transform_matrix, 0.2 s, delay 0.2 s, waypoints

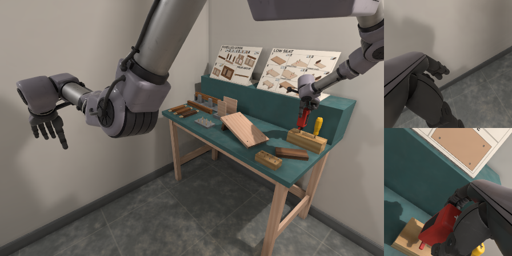R 141 -661 197, 0 0 -100, -11 -99 0, 66, tips 15 7 124, 24 87 125, 5 89 125, -11 40 67, -27 38 59. L 592 425 335, 0 0 -100, -100 0 0, 96, tips 15 12 123, 26 -105 124, 5 -106 125, -16 -106 122, -40 -102 103. Base. Camera -154 489 669, 65 -60 -47, -70 -72 -4
right matrix: 0.994 -0.108 0.000 0.141 -0.108 -0.994 -0.003 -0.661 0.001 0.003 -1.000 0.197; gripper: 0.066; thumb: 0.015 0.007 0.124; index: 0.024 0.087 0.125; middle: 0.005 0.089 0.125; ring: -0.011 0.040 0.067; little: -0.027 0.038 0.059
left matrix: 0.000 -1.000 0.000 0.592 -1.000 0.000 0.001 0.425 -0.001 0.000 -1.000 0.335; gripper: 0.096; thumb: 0.015 0.012 0.123; index: 0.026 -0.105 0.124; middle: 0.005 -0.106 0.125; ring: -0.016 -0.106 0.122; little: -0.040 -0.102 0.103
base: 0.000 0.000 0.000

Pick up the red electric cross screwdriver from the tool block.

right matrix: 0.994 -0.111 -0.003 0.141 -0.111 -0.994 0.007 -0.661 -0.004 -0.007 -1.000 0.175; gripper: 0.060; thumb: 0.015 0.008 0.125; index: 0.024 0.085 0.125; middle: 0.005 0.084 0.125; ring: -0.011 0.040 0.066; little: -0.027 0.037 0.060
left matrix: 0.000 -1.000 0.000 0.592 -1.000 0.000 0.000 0.424 0.000 0.000 -1.000 0.334
